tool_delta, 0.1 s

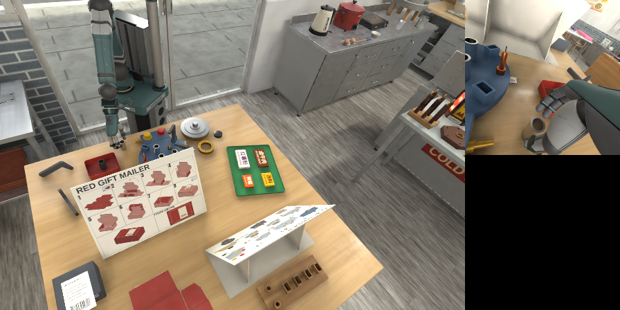R -403 955 829, 23 97 -2, -10 0 -99, 43, tips 15 18 125, 24 76 125, 6 75 125. Base. Camera 1007, 10 76 64, 99 -13 0

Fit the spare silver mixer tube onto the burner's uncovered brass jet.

R498500507500500500499t500499500i500500500 B500500500
